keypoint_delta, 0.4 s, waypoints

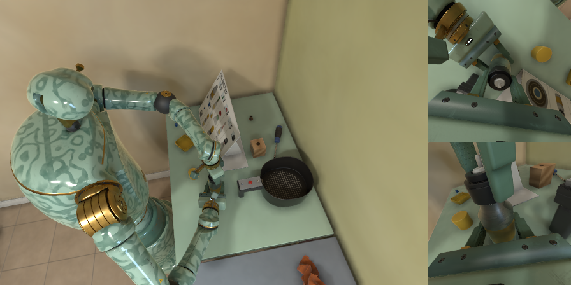R -75 1022 491, 11 31 94, 99 -1 -11, 55. L -73 943 486, 1 100 0, -48 0 88, 44. Base. Camera 1071, -6 82 57, 100 8 0

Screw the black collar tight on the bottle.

R500500500511499498489499501 L500500500551499499450500501
